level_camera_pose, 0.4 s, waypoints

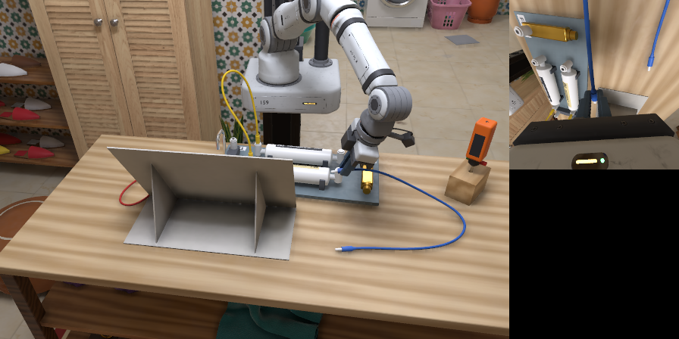R 201 637 880, -28 92 28, -5 28 -96, 11. Base. Camera 1597, -2 58 81, 100 3 0
R550659470472592528495528404011 B500500500

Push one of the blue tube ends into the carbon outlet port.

R543652483502590544531541414000
